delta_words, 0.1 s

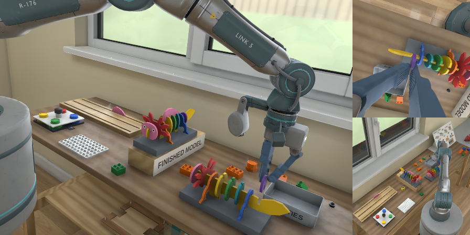R 256 354 588, 0 100 0, -80 0 60, 5. Base. Camera 481, 4 35 94, 100 -10 0

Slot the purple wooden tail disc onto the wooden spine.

R right 1 down 11 tipaway 1 cw 1 tipleft 1 close 5 B500500500
